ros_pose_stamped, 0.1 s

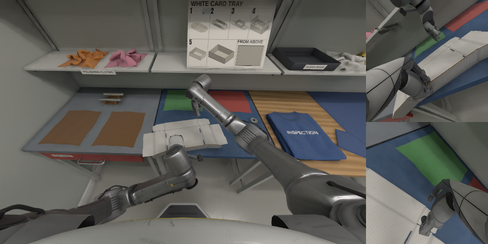R 679 -84 53, -45 -8 -89, 88 15 -46, 28, tips 15 20 122, 17 81 123, 7 47 80, -11 43 71. L 433 21 52, 12 2 -99, -98 -13 -12, 0, tips 17 -42 134, 23 -56 135, 6 -56 134, -12 -56 131. Base. Head 0 50. Camera 132 0 638, 64 0 -77, 0 -100 0
right_pose: {position: {x: 0.6787, y: -0.0837, z: 0.0532}, orientation: {x: -0.627, y: -0.743, z: 0.181, w: 0.151}}
right_gripper: {position: 0.0282}
right_thumb: {thumb_x: 0.0146, thumb_y: 0.0198, thumb_z: 0.1222}
right_index: {index_x: 0.0166, index_y: 0.0813, index_z: 0.1234}
right_middle: {middle_x: 0.0068, middle_y: 0.0472, middle_z: 0.0799}
right_ring: {ring_x: -0.0108, ring_y: 0.0434, ring_z: 0.0709}
left_pose: {position: {x: 0.4334, y: 0.0213, z: 0.0522}, orientation: {x: -0.752, y: 0.656, z: -0.040, w: 0.047}}
left_gripper: {position: 0.0000}
left_thumb: {thumb_x: 0.0172, thumb_y: -0.0423, thumb_z: 0.1335}
left_index: {index_x: 0.0235, index_y: -0.0557, index_z: 0.1354}
left_middle: {middle_x: 0.0057, middle_y: -0.0562, middle_z: 0.1338}
left_ring: {ring_x: -0.0119, ring_y: -0.0555, ring_z: 0.1305}
base: {forward: 0.0000, left: 0.0000, turn_left: 0.000}
head: {pan: 0.001, tilt: 0.873}

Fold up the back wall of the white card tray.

right_pose: {position: {x: 0.6788, y: -0.0837, z: 0.0532}, orientation: {x: -0.627, y: -0.743, z: 0.181, w: 0.150}}
right_gripper: {position: 0.0284}
right_thumb: {thumb_x: 0.0149, thumb_y: 0.0197, thumb_z: 0.1223}
right_index: {index_x: 0.0167, index_y: 0.0814, index_z: 0.1233}
right_middle: {middle_x: 0.0068, middle_y: 0.0472, middle_z: 0.0800}
right_ring: {ring_x: -0.0108, ring_y: 0.0436, ring_z: 0.0707}
left_pose: {position: {x: 0.4336, y: 0.0215, z: 0.0521}, orientation: {x: -0.752, y: 0.656, z: -0.040, w: 0.048}}
left_gripper: {position: 0.0003}
left_thumb: {thumb_x: 0.0204, thumb_y: -0.0717, thumb_z: 0.1197}
left_index: {index_x: 0.0209, index_y: -0.0373, index_z: 0.1268}
left_middle: {middle_x: 0.0061, middle_y: -0.0494, middle_z: 0.1310}
left_ring: {ring_x: -0.0115, ring_y: -0.0528, ring_z: 0.1296}
base: {forward: 0.0001, left: 0.0002, turn_left: 0.000}
head: {pan: 0.002, tilt: 0.873}
